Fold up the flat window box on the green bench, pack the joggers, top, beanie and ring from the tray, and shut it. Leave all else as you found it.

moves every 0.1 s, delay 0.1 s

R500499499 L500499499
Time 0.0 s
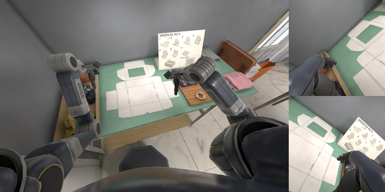C556 R540611341500600500489500599096t515488623i521606624m504606625r487607622l472604602e601601283 L427612353500600500511500401096t515512623i521394624m504394625r487393622l472396602e434621280 E493556

B498496503
B494485509
B488471518
B483459526
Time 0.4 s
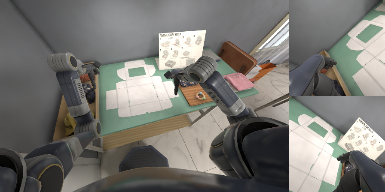C557 R541611340501600500489500599096t515488623i521606624m504606625r487607622l472604602e604601282 L428612353501600500511500401096t515512623i521394624m504394625r487393622l472396602e436621280 E493556

L506497497 B480451530
R503500498 B479448532
B480450531
B482457528
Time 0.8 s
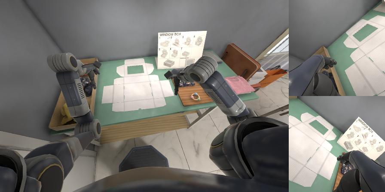C556 R539611341500600500489500599096t515488623i521606624m504606625r487607622l472604602e600601284 L426612353500600500511500401096t515512623i521394624m504394625r487393622l472396602e433621281 E493556

B486467521
B492480513
hold
hold
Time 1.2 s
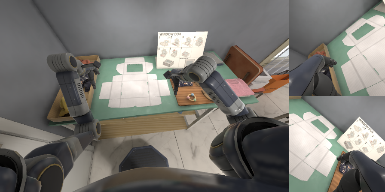C556 R539611341500600500489500599096t515488623i521606624m504606625r487607622l472604602e599601284 L426612354500600500511500401096t515512623i521394624m504394625r487393622l472396602e432621281 E493556

hold
hold
hold
hold
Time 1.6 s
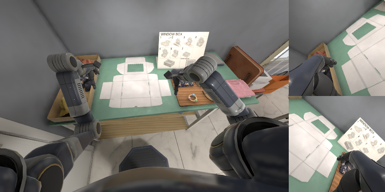C557 R540611341500600500489500599096t515488623i521606624m504606625r487607622l472604602e602601283 L427612353500600500511500401096t515512623i521394624m504394625r487393622l472396602e434621280 E493556

hold
hold
hold
hold
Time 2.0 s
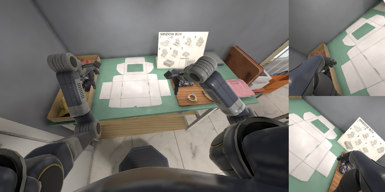C557 R540611341500600500489500599096t515488623i521606624m504606625r487607622l472604602e602601283 L427612353500600500511500401096t515512623i521394624m504394625r487393622l472396602e434621280 E493556

E504496
E516483
E528470
E529469
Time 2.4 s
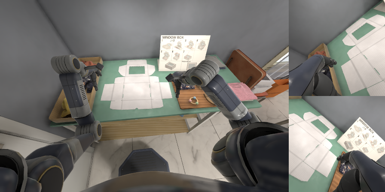C553 R545612338500600500494500600096t515488623i521606624m504606625r487607622l472604602e604602277 L433613356500600500506500400096t515512623i521394624m504394625r487393622l472396602e436622283 E496553

hold
hold
hold
hold
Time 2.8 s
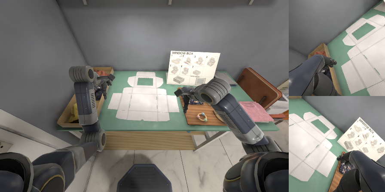C549 R553613334500600500501500600096t515488623i521606624m504606625r487607622l472604602e607604269 L442614359500600500499500400096t515512623i521394624m504394625r487393622l472396602e440623286 E500549

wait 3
Lm500501500
Li498500500m500515500r500508501l500501501
Li496500500m500547485r500538496l502520507
Li495500500m501554465r502562471l505552498
Lm502539454r503551451l507561471
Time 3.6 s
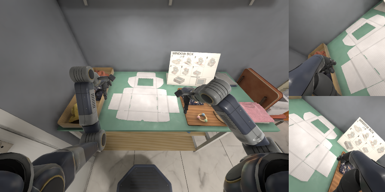C549 R553613334500600500501500600096t515488623i521606624m504606625r487607622l472604602e607604269 L442614359500600500499500400079t515512623i517394624m504441608r487437614l474423609e440623286 E500549

Li498500500m502516466r503523453l505538452
Lm501504484l502511465
Ll500499484
Lr500500498
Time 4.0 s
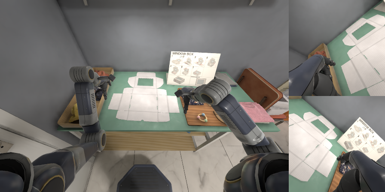C549 R553613334500600500501500600096t515488623i521606624m504606625r487607622l472604602e607604269 L442614359500600500499500400072t515512623i515395624m506456575r490460567l479461562e440623286 E500549

Rm500499500 Lr500500499
Ri498500500m500485500r500492501l500499501 Ll500500499
Ri496500500m500453485r500462496l502480507
Ri495500500m501446465r502438470l505448498
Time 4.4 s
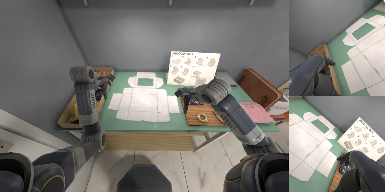C549 R553613334500600500501500600091t515488623i519605624m504583623r487591623l472598605e607604269 L442614359500600500499500400072t515512623i515394624m506456575r490460566l478461560e440623286 E500549

Rm502461454r503449450l507439471
Ri498500500m502484466r503477453l505462452
Rm501496484l502489465
Rr500500492l500501484
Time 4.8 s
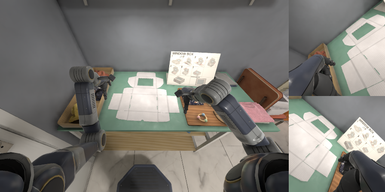C549 R553613334500600500501500600072t515488623i515605624m506544575r490540568l479538565e607604269 L442614359500600500499500400072t515512623i515394624m506456575r490460566l478461560e440623286 E500549

hold
R500502504t500508501i500492501l500500497 L500502503t500492502i500508502
R501506514499500500500t500512502i500489502 L500508511499501500500t500488502i500511502
R501512526499501500500t500513500i500487500 L500514522498501500500t500489501i500513501
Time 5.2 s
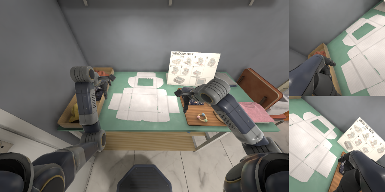C549 R553615337500600499501501600061t515495624i515597625m506544575r490540567l478539560e606604270 L442616362500600499499499400061t515505625i515402626m506456574r490460566l478461560e440623287 E500549

R502516536499501500500t500511497i500487492 L500519530498501500500t500491498i500511494
R502519542498501500500t500510490i500488487e492496518 L500521535498501500500t500491493i500510489
R502520545498502500500t501512483i501489484e492493521 L500523538498502500500t500489487i501511483
R503520546498502500500t501510486i500497492 L500524539498502500500t501489485i501508488
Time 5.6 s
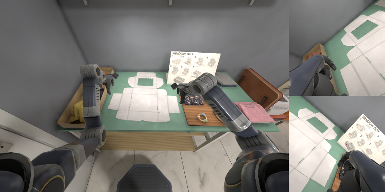C549 R554623354500600495503505600036t516511615i516579612m506544575r490540567l478539559e603602277 L442625376500600494496494400038t516491618i516419614m506456574r490460566l478461560e440619291 E500549

R503520546t500505492i501497495 L500525540498501500500t500496491i500503494
R502520547499501500500t499501500i500499500r500500499 L500524538499501500500t499498497i499499500
R503520547499502500500t500508499i501491497m500500497r500500497l501501498 L500522535499501500500t500495498i500504499m500500499r500500499l501500499
R503519545499502500500t500501499i500499500m500499500r500500499l501500500e481489526 L500518529499501500500t500497497i500501499m500501500l501500500
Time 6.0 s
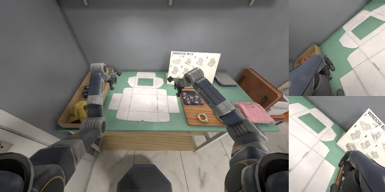C549 R555632374500600492505508600027t516518608i516575608m506544574r490540565l479539559e596599288 L442636393500600490494490401030t515484609i516423608m506456574r490460566l479461560e440610300 E500549

R502518541499501500500m500500501r500500501l500500501e480487526 L500512521500501500500t501496498i501504498m500500499l500500499
R502515535500501500500e480489523 L500507513t500501499i500499500m500500501l500500501
R502510527500501500500 Lt500501500r500500501l500500501
R501506516 Ll500500501
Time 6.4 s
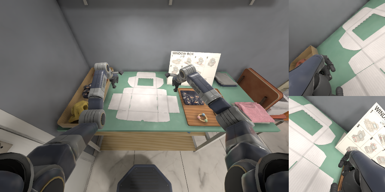C549 R557639390499599489506511599028t516518606i516576608m506544575r490540566l478539560e588594297 L443640399500599490493490401027t516482607i516424607m506456575r490460566l479461560e440605303 E500549

L500499498500500500500l500500499
Lm500500499l500500499
R500499499
hold
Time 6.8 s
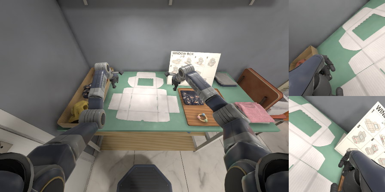C549 R557640392499599490507510599028t516517606i516576608m506544575r490540566l478539560e587594299 L443640399500599489493489401027t516483607i516424607m506456574r490460566l479461559e440605303 E500549

hold
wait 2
R500498498 L499498498
hold
hold
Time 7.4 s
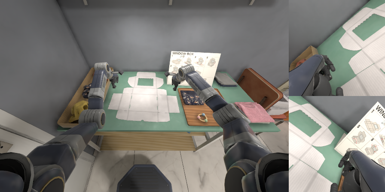C549 R557640392499599490507510599028t516517606i516576608m506544575r490540566l478539560e587594298 L442640399500599490493490401027t516483607i516424607m506456574r490460566l479461559e440605303 E500549

hold
R499501498 L500502499
R499508498e498507501 L500508499e500506501
R500516499e498516502 L500515498e500515501
R500523499e498521501 L500522499e500520501
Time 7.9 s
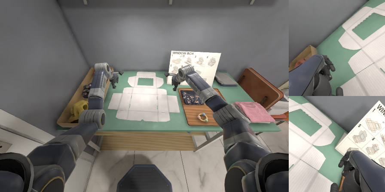C549 R557640392499599490507510599028t516517606i516576608m506544575r490540566l478539560e587594299 L442640399500599489493489401028t516483607i516424607m506456574r490460566l479461559e440605303 E500549

R500525499e497523501 L500526500e500521500
R500523499e498522501 L500523499e500520501
R500521499e498521501 L500521498e500520501
R500519499e498520502 L500518498e500519501
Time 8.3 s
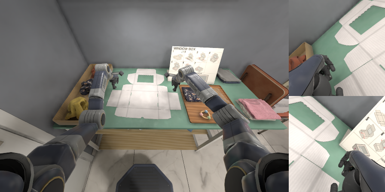C549 R557641392499599490507510599028t516517606i516576608m506544575r490540566l478539560e587595298 L443642399500599489493489401028t516483607i516424607m506456574r490460566l479461559e440605303 E500549

R500516499e499518502 L500516499e500518502
R499508499e500512502 L499508499e500512503
hold
hold
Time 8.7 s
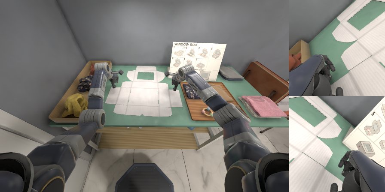C549 R557639392499599490507510599028t516517606i516576608m506544575r490540566l478539560e587594298 L442639399500599490493490401028t516483607i516424607m506456574r490460566l479461559e440605303 E500549

L500500498
hold
hold
R500507498 L500506498
